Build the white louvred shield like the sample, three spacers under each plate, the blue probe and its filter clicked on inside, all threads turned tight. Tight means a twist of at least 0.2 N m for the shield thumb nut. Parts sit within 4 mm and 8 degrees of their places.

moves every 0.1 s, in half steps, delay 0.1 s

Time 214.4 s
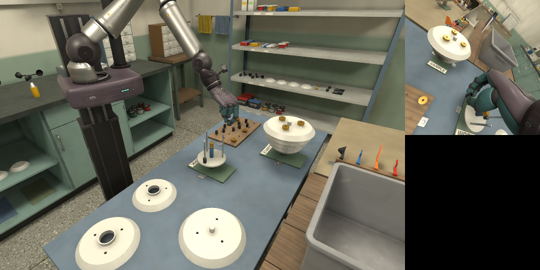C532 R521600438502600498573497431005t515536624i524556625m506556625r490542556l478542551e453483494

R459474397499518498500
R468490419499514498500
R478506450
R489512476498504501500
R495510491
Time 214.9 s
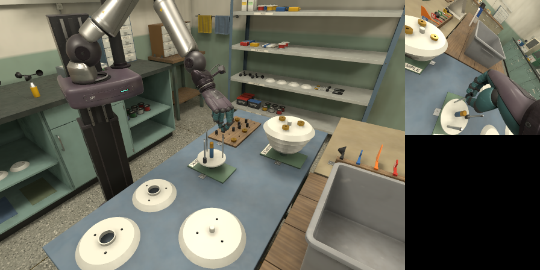C532 R516598423503600498566497425005t515536624i524556625m506556625r490542556l478542551e453480485

hold
hold
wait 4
R496500500500500496500
R496502500501500495500
R496508500501500495500
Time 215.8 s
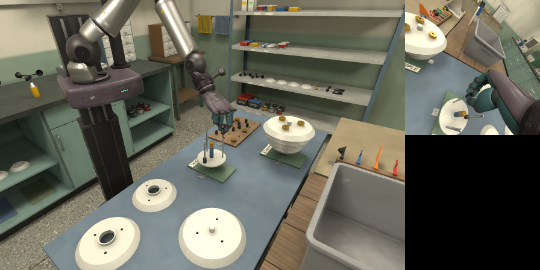C532 R515599422502600497566496425005t515536624i524556625m506556625r490542556l478542551e455481484

R497512499
R497520499501500497500
R497528499
R496548500500500500500
R497564499502500503500t499509497r500501500
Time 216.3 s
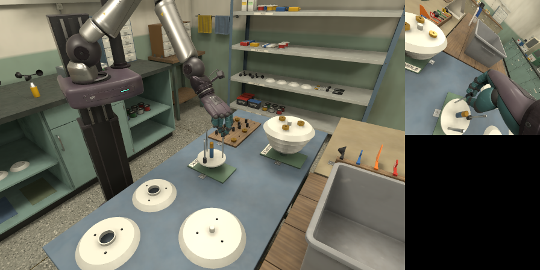C532 R515603422505600498566495425005t515536624i524556625m506556625r490542556l478542551e457483481

R500574500507500512500
R502576499512500521500
R502572496516500528500
R501568497517498529500
R501554497514498524500
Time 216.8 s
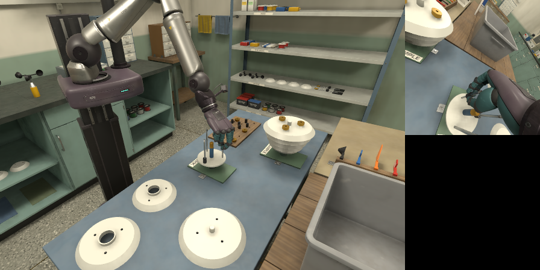C532 R516619422493600505566508425005t514537623i524556625m506556625r490543556l478542551e466494475

R500538500509498516500
R498520501505500509500
hold
hold
hold
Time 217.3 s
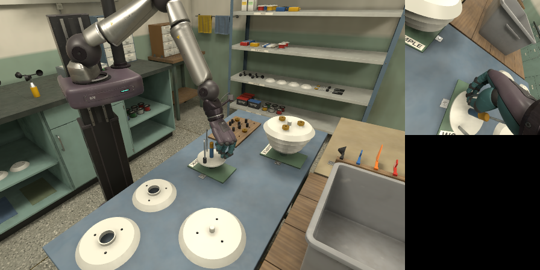C532 R516625422483598510565519426005t514536624i524556625m506557625r490543556l478542551e468498472

hold
Rt500504499i499497499m500498499
Rt500501500i500499500m500499500
Rt500498500i500502500m500502500
Rt500497500i500503500m500503500
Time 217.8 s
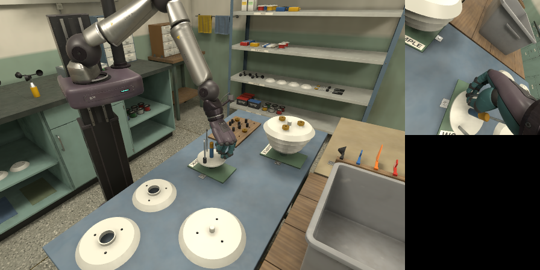C532 R516626422483598510565519426007t514535624i524557626m506557625r490543556l478542551e468498472

hold
Rt500499500
Rt500501500
Rt500501500i500502500m500501500r500499501l500499501
R497490499t501498500i500504500m500504500r500500503
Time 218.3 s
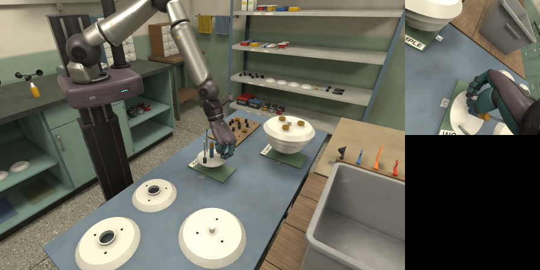C532 R516626422483598510565519426011t514533624i524560625m506560625r490543556l478542551e468498472

R497478499t501497500r500499504l501498505
R497454499r500497505l501499503
R498426501t501498500r500498506l501499506
R498400501l500499504
R498386501r500501503l500499504
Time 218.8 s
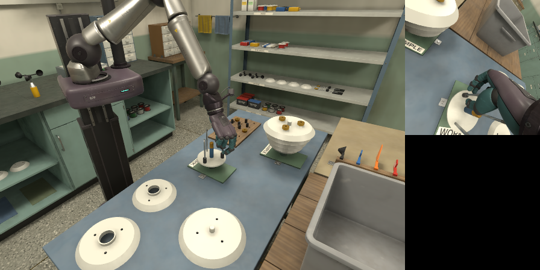C532 R516617422483598510565519426018t515530624i524563625m506564625r490540563l479540557e466493473

R496392505498498501500r500500502
R498408513498492501500
R499436531499484498500
R502462552498472497500
R503486570499462494500
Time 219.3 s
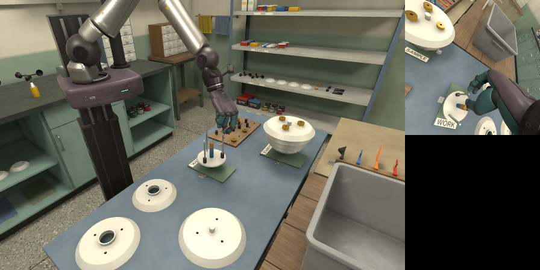C532 R516598425483598509569518430018t515530624i524563625m506564625r490540566l479539560e456480477

R506500582498456492500
R504510588498452492500
R505518589498452492500
R505524589500452493500
R505528589500452493500
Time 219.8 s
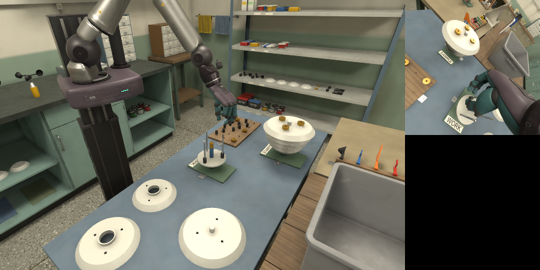C532 R518599442486599501588513455018t515530624i524563625m506564625r490540566l479539560e450475476

R505530589502450492500
R503532590502450492500
R505536589502452492500
R505540589502452492500
R504544588504452491500
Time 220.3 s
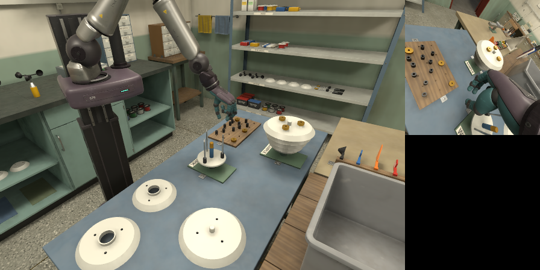C532 R519607461491600498599509490018t515530624i524563625m506564625r490540566l479539560e452475468

R504546588504450491500
R504552588505450493500
R504558588505450493500
R505568585506454494500
R503578577506458494500
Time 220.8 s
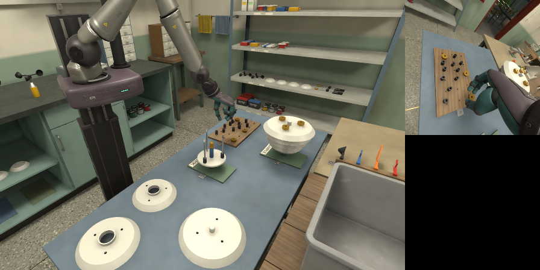C532 R521619481498600498596503529018t515530624i524563625m506564625r490540566l479539560e462487456

R503576561504466495500
R500564537
R499540519502490496500
R497520506
hold
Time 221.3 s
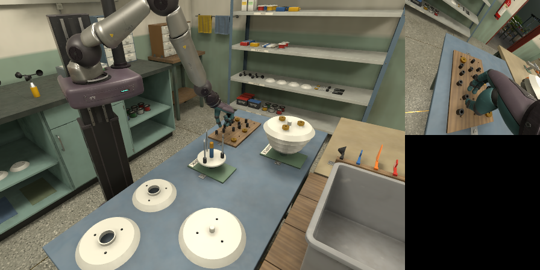C532 R522631489500600500590500544018t515530624i524563625m506564625r490540566l479539560e468499453

hold
R497500499
hold
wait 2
R497500499500504500500
R497504499500506500500
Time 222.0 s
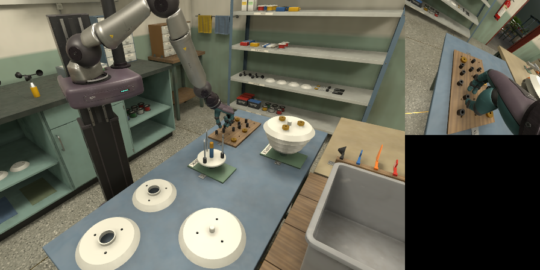C532 R522632489500600501590499544018t515530624i524563625m506564625r490540566l479539560e469500452

R496510500500508500500
R496516500498508501500t500504500i500495500m500496500
R497522499
R498524501500504500500i500495500m500496501
R497518499t500503501i500496500m500496501
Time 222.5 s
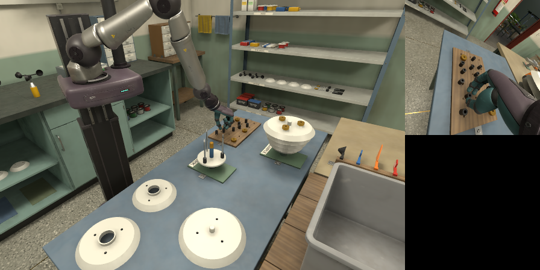C532 R522635489500600500592500539011t515533624i524559626m506560625r490540566l479539560e470501456

Rm500496500
Rt500504500
Rt500504498i500498499
Rt501508497i499496498m500496498r500500498l500501498
Rt501511496i499494498m500494497r500500497l501500497
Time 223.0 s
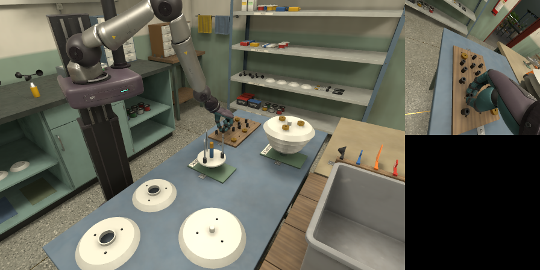C532 R522637489500600501592500539007t515535624i524556625m506558626r490540566l479539559e471504456

R498492501i499495498l501501497
R498480501r500500497l501501497
R495458496r500500497
R493432488500498500500l500500498
R484412468500494500500r500500497l500500498
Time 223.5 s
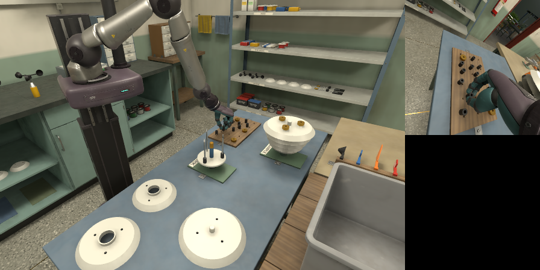C532 R522633489500600500592500539005t515536624i524555625m507557625r491540561l479540555e470501456

R477402444499490498500
R468406419499486498500r499501497l500501498
R462412406502484499500
R459420397502484499500
R459428392502482499500r500501499l500501499
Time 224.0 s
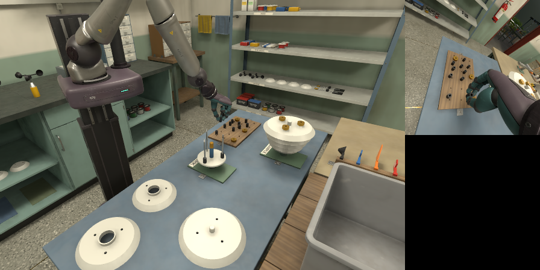C532 R516613473501600501588499547005t515536624i524555625m507557625r490541557l479541552e453486431

R457434389502482499500
R456440387502480499500
R454444383501482497500m499494497r500501499
R454450379501482497500e355560368
R455460385502482499500e366564395
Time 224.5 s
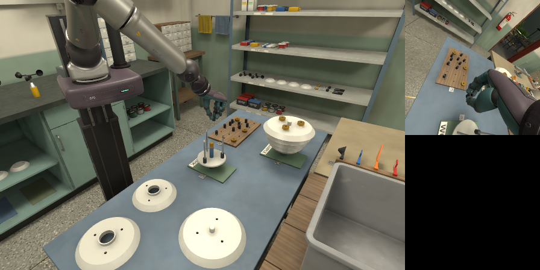C532 R508601451502600501582498558005t515536624i524555625m506557625r490542556l478542551e431490404

R459472397502484499500e386566418
R468488419502486499500e420556445
R478506450
R489514476
R496512493
